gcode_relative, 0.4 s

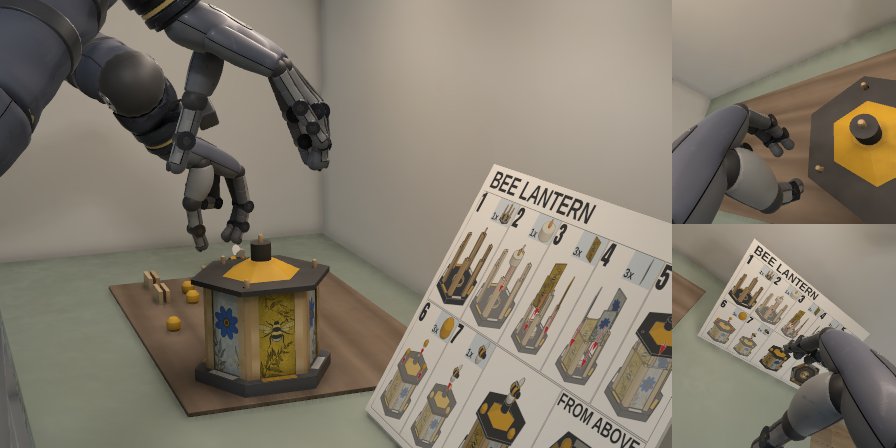R 554 -279 314, 0 0 -100, 100 0 0, 96, tips 15 -12 123, 21 106 124, 4 106 125, -13 107 122, -28 104 102. L 583 96 157, 1 3 -100, -84 -54 -2, 33, tips 15 -23 124, 24 -70 125, 6 -71 125, -10 -40 66, -21 -39 60. Camera 386 -1223 470, 25 94 -22, 97 -26 -1

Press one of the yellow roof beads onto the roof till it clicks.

T1 G91 G1 X-0.1 Y-0.1 Z0.0
T2 G91 G1 X-31.8 Y75.7 Z-44.3 A-1.0 B0.1 C0.4 S32.6
